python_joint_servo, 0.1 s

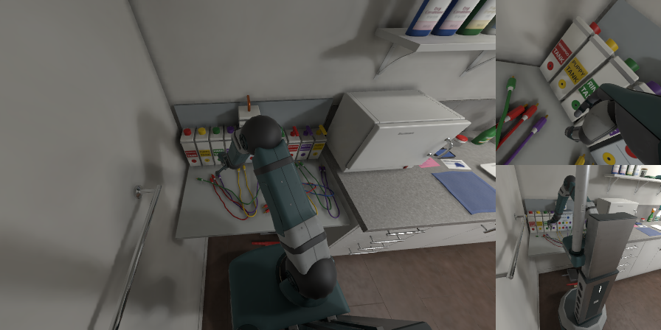R joints -17 46 105 -20 -2, 655 193 932, 20 3 -98, 93 31 20, 13, tips 15 27 125, 15 66 125, 7 44 74. Torso joints 712. Base. Head -10 49. Camera 17 160 1661, 64 -11 -76, -17 -99 0
arm.servo_j([-0.291, 0.797, 1.840, -0.341, -0.039])
arm.gripper.move(0.013)
arm.move_thumb(0.015, 0.027, 0.125)
arm.move_index(0.015, 0.066, 0.125)
arm.move_middle(0.007, 0.044, 0.074)
torso.move(0.712)
base.move(0.000, 0.000, 0.000)
head.move(-0.169, 0.861)

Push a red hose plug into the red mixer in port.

arm.servo_j([-0.324, 0.812, 1.845, -0.387, 0.254])
arm.move_thumb(0.016, 0.027, 0.125)
head.move(-0.171, 0.861)
